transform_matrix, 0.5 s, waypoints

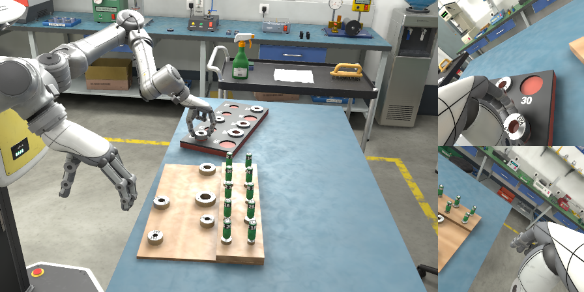R 495 -354 262, 0 0 -100, 100 0 0, 104, tips 9 -10 133, 25 112 135, 7 113 135, -11 113 131. L 551 371 53, 3 1 -100, -89 -45 -3, 38, tips 14 -23 134, 26 -76 136, 7 -76 135, -11 -47 61. Base. Camera 795 -954 694, -12 88 -46, 99 15 3
right matrix: 0.000 1.000 -0.003 0.495 1.000 0.000 0.001 -0.354 0.001 -0.003 -1.000 0.262; gripper: 0.104; thumb: 0.009 -0.010 0.133; index: 0.025 0.112 0.135; middle: 0.007 0.113 0.135; ring: -0.011 0.113 0.131
left matrix: 0.450 -0.892 0.032 0.551 -0.893 -0.450 0.005 0.371 0.010 -0.031 -0.999 0.053; gripper: 0.038; thumb: 0.014 -0.023 0.134; index: 0.026 -0.076 0.136; middle: 0.007 -0.076 0.135; ring: -0.011 -0.047 0.061
base: 0.000 0.000 0.000

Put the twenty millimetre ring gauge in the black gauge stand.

right matrix: 0.000 1.000 -0.004 0.495 1.000 0.000 0.001 -0.354 0.001 -0.004 -1.000 0.262
left matrix: 0.451 -0.892 0.033 0.551 -0.893 -0.451 0.005 0.370 0.011 -0.032 -0.999 0.045; gripper: 0.023; thumb: 0.013 -0.031 0.133; index: 0.025 -0.072 0.134; middle: 0.007 -0.072 0.134
